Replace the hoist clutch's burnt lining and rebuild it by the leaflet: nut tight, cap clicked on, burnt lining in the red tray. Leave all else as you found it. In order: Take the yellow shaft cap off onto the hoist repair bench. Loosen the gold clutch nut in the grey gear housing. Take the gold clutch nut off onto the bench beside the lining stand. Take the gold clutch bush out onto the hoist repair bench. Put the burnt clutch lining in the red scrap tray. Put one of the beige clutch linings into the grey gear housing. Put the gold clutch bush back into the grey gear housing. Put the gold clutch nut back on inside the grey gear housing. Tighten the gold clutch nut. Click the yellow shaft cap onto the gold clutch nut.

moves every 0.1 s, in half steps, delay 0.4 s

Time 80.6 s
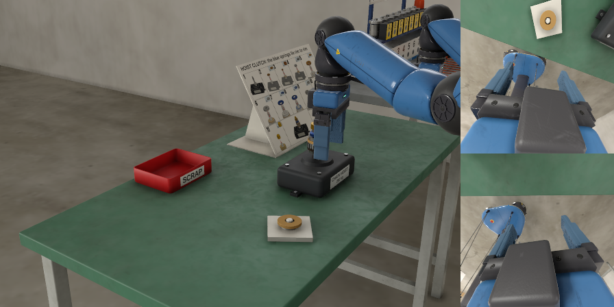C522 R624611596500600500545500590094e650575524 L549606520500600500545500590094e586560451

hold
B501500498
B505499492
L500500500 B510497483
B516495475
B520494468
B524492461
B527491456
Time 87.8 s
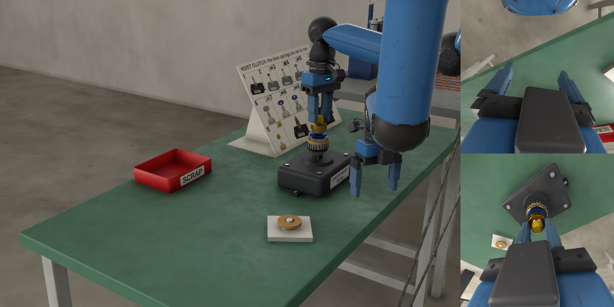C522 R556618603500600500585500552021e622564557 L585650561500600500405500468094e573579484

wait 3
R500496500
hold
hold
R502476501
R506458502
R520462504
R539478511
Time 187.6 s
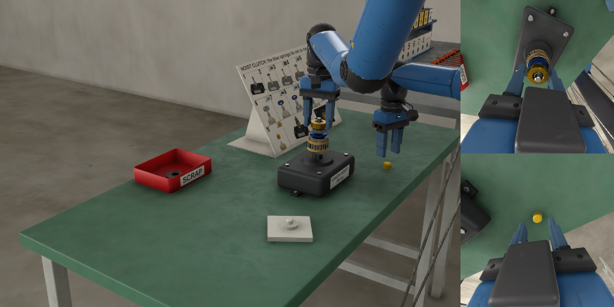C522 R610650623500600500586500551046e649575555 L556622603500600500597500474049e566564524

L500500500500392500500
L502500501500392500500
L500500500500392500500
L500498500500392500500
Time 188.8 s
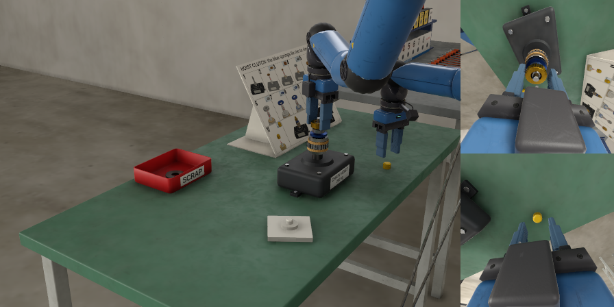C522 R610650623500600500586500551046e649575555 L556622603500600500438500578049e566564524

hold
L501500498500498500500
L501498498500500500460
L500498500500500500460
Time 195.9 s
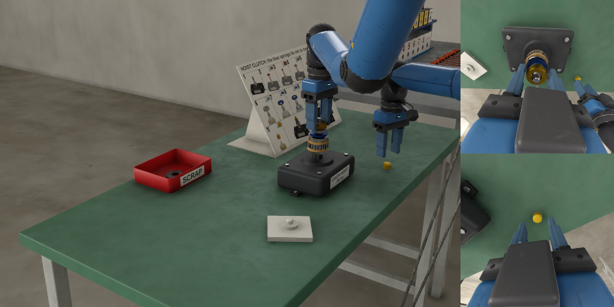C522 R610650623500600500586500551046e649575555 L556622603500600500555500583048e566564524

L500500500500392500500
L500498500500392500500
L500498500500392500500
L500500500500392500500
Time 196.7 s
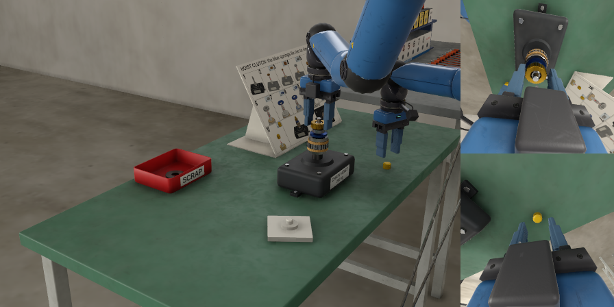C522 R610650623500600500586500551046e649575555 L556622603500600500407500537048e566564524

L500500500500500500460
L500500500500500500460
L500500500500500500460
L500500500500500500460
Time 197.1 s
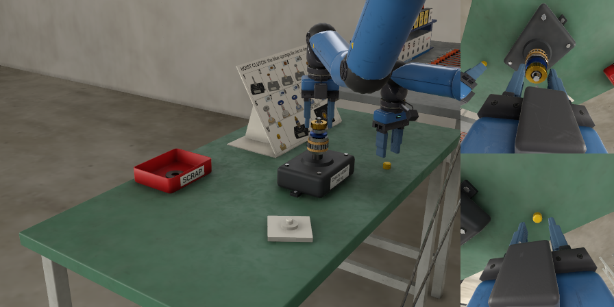C522 R610650623500600500586500551046e649575555 L556622603500600500401500510048e566564524

L498498499502500501490
L498498499502500501490
L498498499499508502490
L498500499499546502500
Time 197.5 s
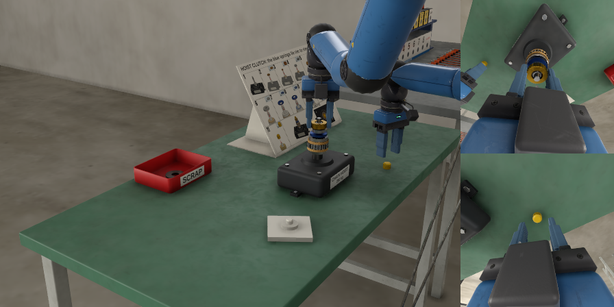C522 R610650623500600500586500551046e649575555 L556622603501600500400501510041e566564524

L498500499500588500500
L497500501500606500500
L496500501502610501500
L496500501502610501500
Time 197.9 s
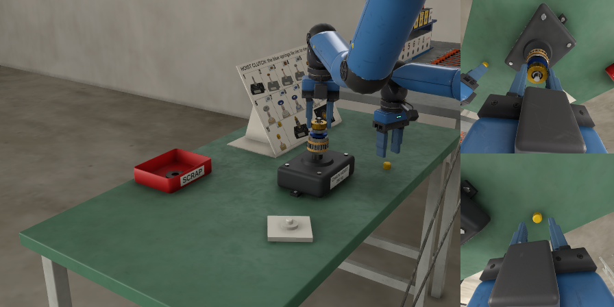C522 R610650623500600500586500551046e649575555 L557622603500600500403500525040e566564524

L496500501502608501500
L496500501502608501500
L496500501502610501500
L495500503502610501500
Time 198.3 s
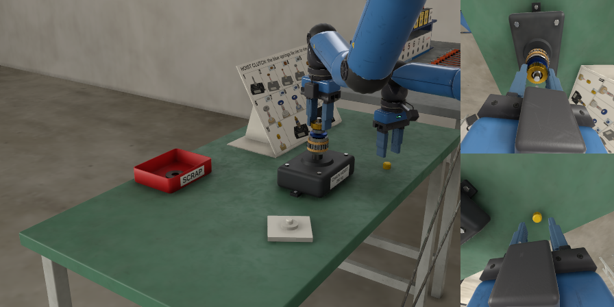C522 R610650623500600500586500551046e649575555 L557622603501600500462500592040e566564524

L495500503502610501500
L495500503502610501500
L495500503502608501500
L496500505502608501500
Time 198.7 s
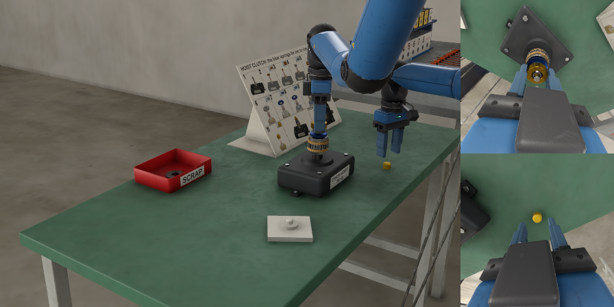C522 R610650623500600500586500551046e649575555 L557622603500600499543500590040e566564524

L496500505502610501500
L496500505503610499500
L496500505503608499500
L496500505501610498500
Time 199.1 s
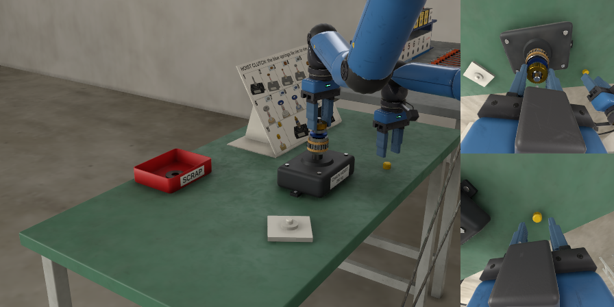C522 R610650623500600500586500551046e649575555 L557622603500600499592500539040e566564524

L497500503500610500500
L499500504501608498500
L499500504501610498500
L499500504501610498500
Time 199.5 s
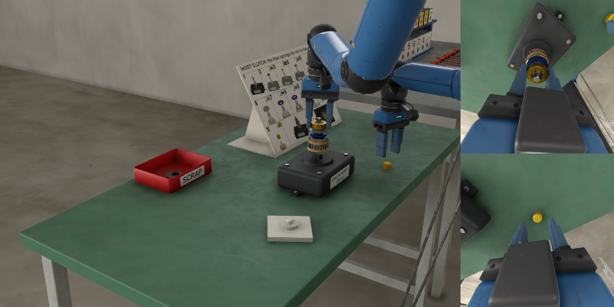C522 R610650623500600500586500551046e649575555 L556622603500600500586500448040e566564524

L499500504500610500500
L499500502500608500500
L499500502500608500500
L499500502500610500500
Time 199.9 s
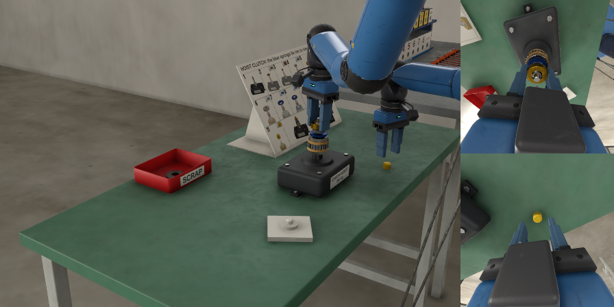C522 R610650623500600500586500551046e649575555 L556622603500600500529500404040e566564524

L499500502500610500500
L499500502500608500500
L499500502500600500500
L500500500500562500500
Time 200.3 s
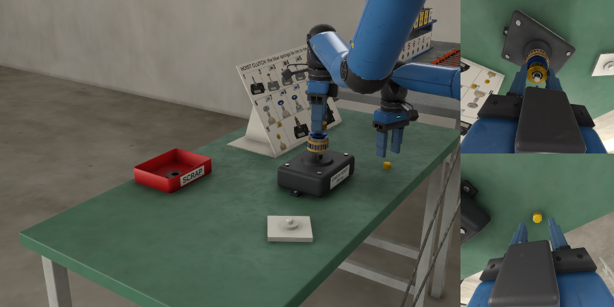C522 R610650623500600500586500551046e649575555 L556622603500600500449500414040e566564524

hold
L498498499
L498498499500500500500
L498498499500500500510
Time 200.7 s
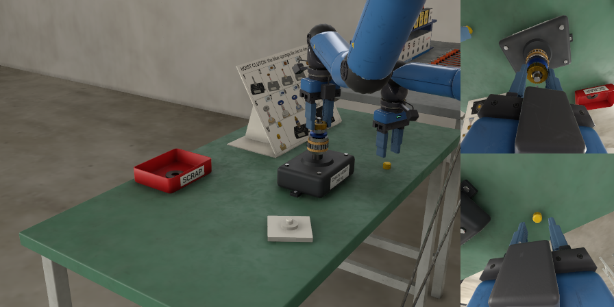C522 R610650623500600500586500551046e649575555 L556622603500600500406500467040e566564524

L498498499500500500508
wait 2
L500500500
hold
L500500500500492500500
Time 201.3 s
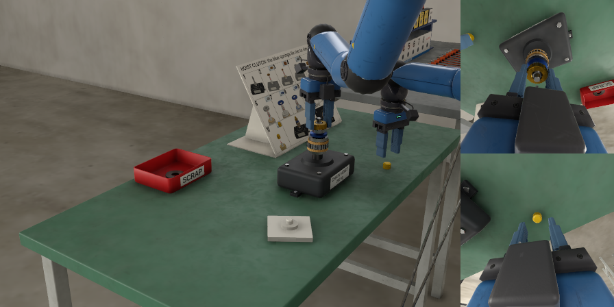C522 R610650623500600500586500551046e649575555 L556622603500600500406500467042e566564524

L500500500500454500500
L500500500500414500500
L501498498500396500500
L501498498500392500500
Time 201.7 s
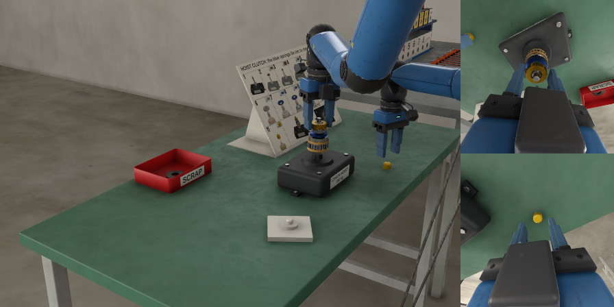C522 R610650623500600500586500551046e649575555 L556622603500600500406500465048e566564524

L500500500500392500500
L500500500500392500500
L500500500500392500500
L501500498500392500500
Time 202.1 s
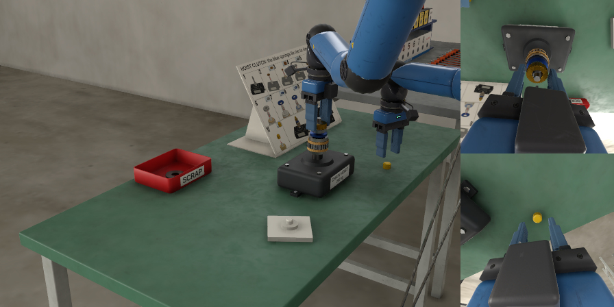C522 R610650623500600500586500551046e649575555 L556622603500600500446500416048e566564524

L501498498500392500500
L500498500500392500500
L500500500500392500500
L500500500500392500500
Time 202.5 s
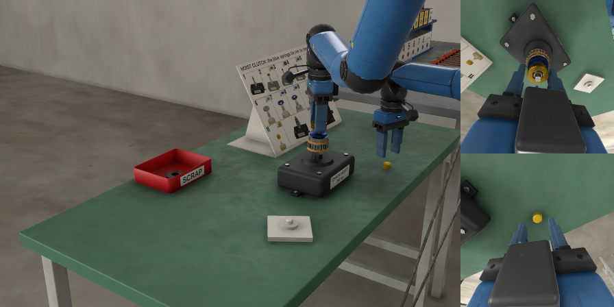C522 R610650623500600500586500551046e649575555 L556622603500600500526500403048e566564524

L500500500500394500500
L500500500500392500500
L500500500500392500500
L500498500500392500500
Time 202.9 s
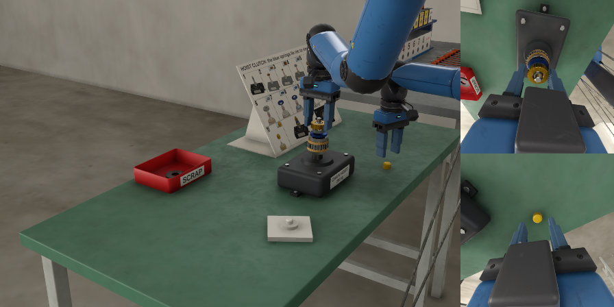C522 R610650623500600500586500551046e649575555 L556622603500600500593500464048e566564524

L501498498500392500500
L501498498500392500500
L500500500500392500500
L500500500500392500500
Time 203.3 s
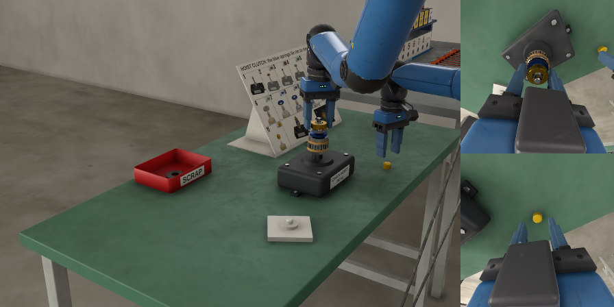C522 R610650623500600500586500551046e649575555 L556622603500600500589500545048e566564524

L500500500500392500500
L500500500502394501500
L500498500502392501500
L501498498500392500500
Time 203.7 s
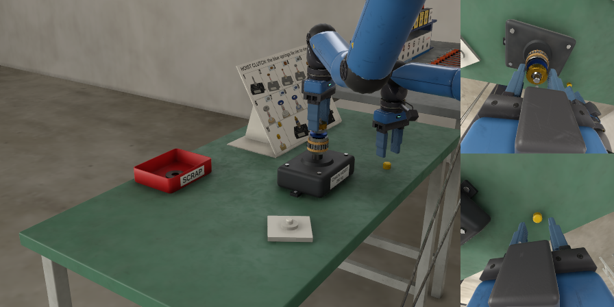C522 R610650623500600500586500551046e649575555 L556622603500600500536500593048e566564524

L501500498500392500500
L500500500500392500500
L500500500500394500500
L500500500500400500500
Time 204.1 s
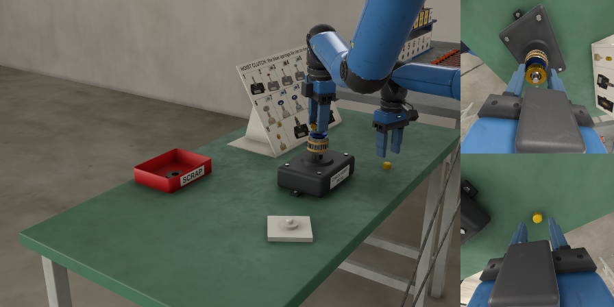C522 R610650623500600500586500551046e649575555 L556622603500600500455500589048e566564524

L500500500500438500500
L500498500500480500500
hold
L500498500502500501460
